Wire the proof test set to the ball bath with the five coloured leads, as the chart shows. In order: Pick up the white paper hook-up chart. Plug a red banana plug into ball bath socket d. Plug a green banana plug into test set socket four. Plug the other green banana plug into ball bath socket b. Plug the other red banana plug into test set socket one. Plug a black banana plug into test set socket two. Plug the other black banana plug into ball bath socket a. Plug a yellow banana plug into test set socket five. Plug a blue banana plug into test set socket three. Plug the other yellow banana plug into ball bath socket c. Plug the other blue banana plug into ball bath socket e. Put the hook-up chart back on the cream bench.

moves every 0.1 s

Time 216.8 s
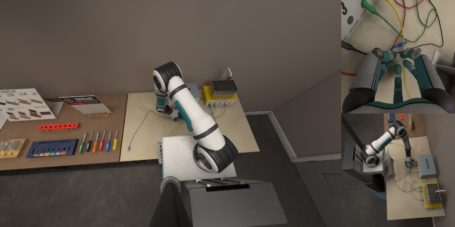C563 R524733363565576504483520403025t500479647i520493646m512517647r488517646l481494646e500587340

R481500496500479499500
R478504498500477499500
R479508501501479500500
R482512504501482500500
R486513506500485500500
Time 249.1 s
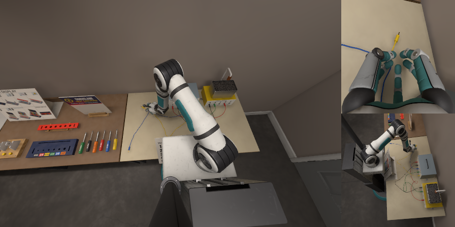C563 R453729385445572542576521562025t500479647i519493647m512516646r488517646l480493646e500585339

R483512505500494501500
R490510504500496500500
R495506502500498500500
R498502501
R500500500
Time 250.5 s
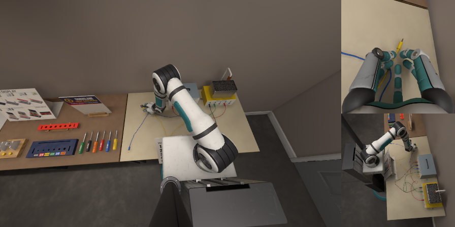C563 R447734387442572539571521567025t500479647i519493647m512516646r488517646l480493646e499591340

R492502505500499501500
R483506511500498501500
R481509512500497500500
R482510511
R488510507500499500500
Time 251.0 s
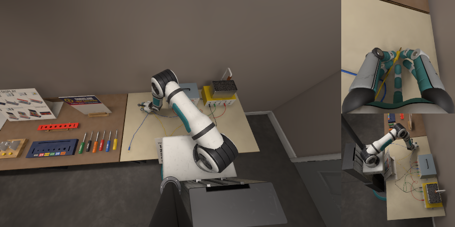C563 R438739392441572536569522569025t500479647i519493647m512516646r488517646l480493646e497597340

R493509504500499500500
R497506502
R499504500
hold
Rr499501501
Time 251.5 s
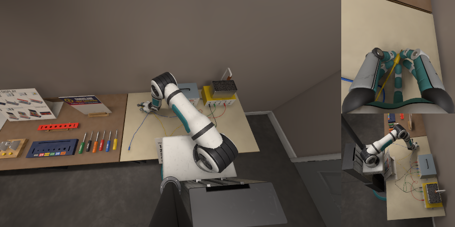C563 R436742393441572536568522570024t500479647i519493647m512516646r489516646l482493646e496602341

hold
Rr498501502l497501501
hold
Rr497502502l497501502
Rl496501502
Rt500503500i497501500m499498500r500499501l500501501
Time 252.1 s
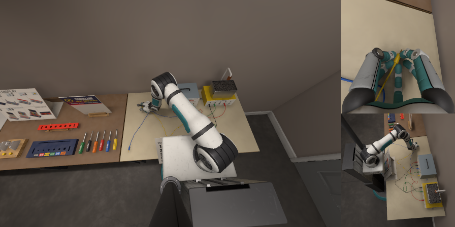C563 R436742393441572536568522570024t500479647i519493647m512516646r489516646l482494646e495601341

Rt500506500i494502500m497496500r502496501l503502501
Rr502496500l504502500
R501500499t500505500i494502499m497496500l504502500
Rt500505500i495502499m497496500r499500499l498500500
Rm497496500r498500500
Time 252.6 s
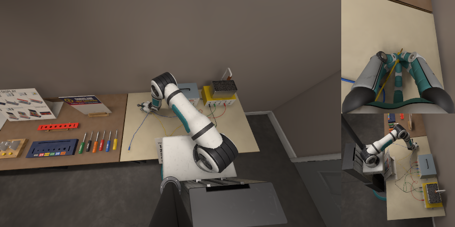C563 R436742393441572536568522570012t500487647i512496647m508511647r492514647l485494646e496602341

Rt500502498i496501498m498497498r502495498l504502498
Rt500503496i493502495m496495495r505492496l508504496
Rt500503497
Rt500502499i496501498m498498498r502494498l505503498
Rt500504499i494502498m497496498r503493497l507504497
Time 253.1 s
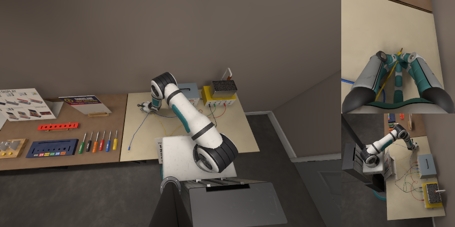C563 R436742393441572536568522570008t500489645i510497645m507509645r494512646l488494646e496602341

hold
Ri494502497
Rr503493496
hold
Rr503492496
hold
hold
Rm497495497
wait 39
R501498499
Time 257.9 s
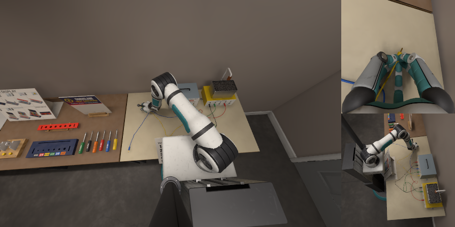C563 R436742393441572536568522570007t500489645i509497646m507509645r494511646l488494646e496602341

R501496499
R501492500
R501486500
R501481499
R501478499
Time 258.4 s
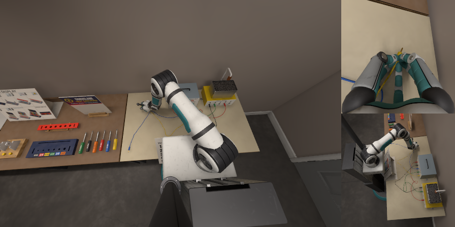C563 R436737393441572536568522570007t500489645i509497646m507509645r494511646l488494646e496597340

R501479499
R501485499
R501491499
hold
hold
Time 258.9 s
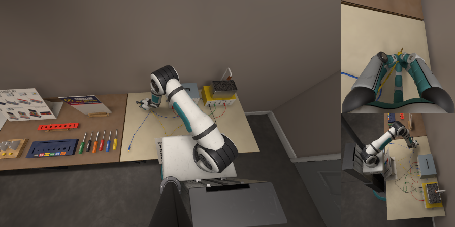C563 R436730393441572536568522570007t500489645i509497646m507509645r494511646l488494646e497591339

hold
R503494499500504500500
R507490497500508501500
R517487493501513501500
R530488490501516500500
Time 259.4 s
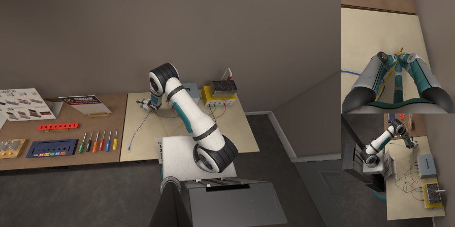C563 R440727392445571543576522561007t500489646i509497646m507509645r494511646l488494646e497586337

R542488488500518500500
R552490487500518501500
R557492487501517501500
R558494487501516500500
R558495487500514500500
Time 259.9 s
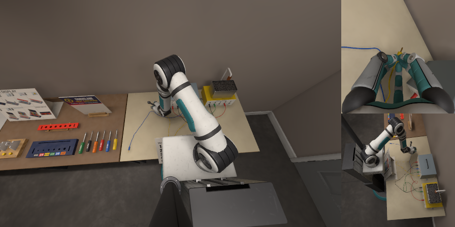C563 R471722385462571559592523532007t500489646i509497646m507509645r494511646l488494646e502577337

R559495488500513500500
R560496489501512500500
R560497490501511500500
R560497490501510500500
R561497491501509500500
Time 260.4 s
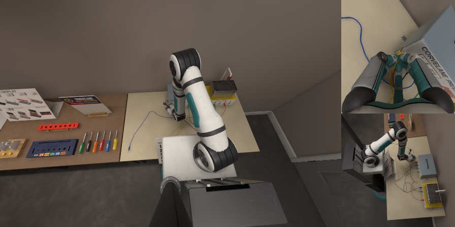C563 R504720380475570567596523512007t500489646i509497646m507509645r494511646l488494646e516575343

R561498491500508500500
R561499492500508500500
R561500492501508500500
R561501493501507500500
R561501494500506500500
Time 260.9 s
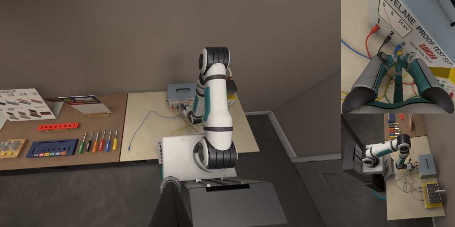C563 R535720377483570570597523500007t500489646i509497646m507509645r494511646l488494646e545576350

R561501495500506500500
R561502495500506500500
R561503496500505500500
R561504498501505500500
R561505499501505500500
